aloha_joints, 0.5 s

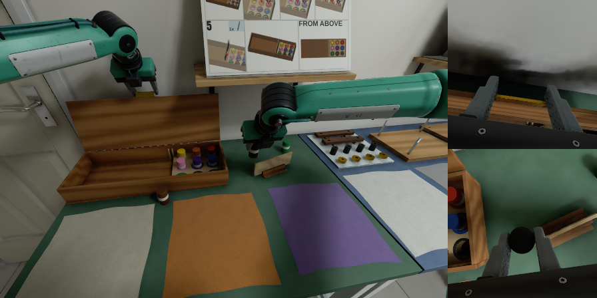R joints 123 48 -114 121 -100 72 -103, 581 -212 130, 50 -2 -86, -5 -100 0, 30. L joints 118 22 -104 72 90 -70 48, 792 116 259, 58 -3 -82, -5 -100 0, 60. Torso joints 455. Base. Head -12 36. Camera 141 -19 461, 79 -17 -59, -21 -98 0
[2.057, 0.389, -1.810, 1.254, 1.562, -1.230, 0.836, 0.55, 2.153, 0.841, -1.982, 2.112, -1.746, 1.257, -1.805, 0.27, 0.455, 0.000, 0.000, 0.000, -0.208, 0.627]

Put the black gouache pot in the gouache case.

[2.051, 0.384, -1.808, 1.241, 1.561, -1.228, 0.829, 0.69, 2.153, 0.841, -1.982, 2.112, -1.747, 1.257, -1.805, 0.00, 0.455, 0.000, 0.000, 0.000, -0.206, 0.628]
